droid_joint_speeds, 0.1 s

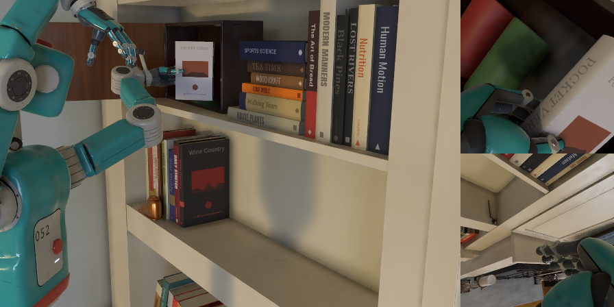R joints 168 -6 -102 32 -54 116 -138, 209 14 1872, 0 0 -100, 100 0 0, 63, tips 10 -8 81, 14 69 82, 3 70 83, -8 70 80, -19 69 68. L joints 113 44 49 83 -9 -94 30, 176 548 1823, 99 4 9, 4 -100 2, 13, tips 10 -19 84, 19 -41 83, 2 -43 83, -10 -42 79, -19 -59 72. Torso joints 883. Camera 586 -829 1916, -19 96 -22, 98 20 0

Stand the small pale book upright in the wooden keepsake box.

[0.01, 0.02, 0.00, 0.02, 0.00, 0.00, 0.01, 0.00, 0.000, 0.000, 0.000, 0.000, 0.000, 0.000, 0.000, 0.000, 0.000, 0.000, 0.000, 0.000, 0.000, 0.000, 0.000, -0.02, 0.10, 0.10, -0.71, 0.11, 0.64, -0.06, 1.00, 0.000, 0.000, 0.000, 0.000, 0.000, 0.000, 0.000, 0.000, 0.000, 0.000, 0.000, 0.000, 0.000, 0.000, 0.000, 0.000]
